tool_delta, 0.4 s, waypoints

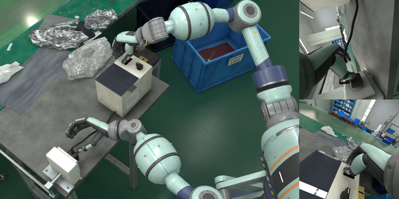R -71 932 868, -20 98 -9, -78 -10 61, 18, tips 19 31 124, 21 64 125, 4 65 126, -12 65 122. L -209 1016 554, -79 39 -47, 53 4 -85, 45, tips 15 -17 125, 21 -76 125, 4 -77 125, -13 -77 122. Camera 1088, 3 81 59, 100 -4 0

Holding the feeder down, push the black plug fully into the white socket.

R498501510500499500505t496495501i500500500m500499499r500500500 L498502509500500500500t500500500i500500500m500500500r500500500
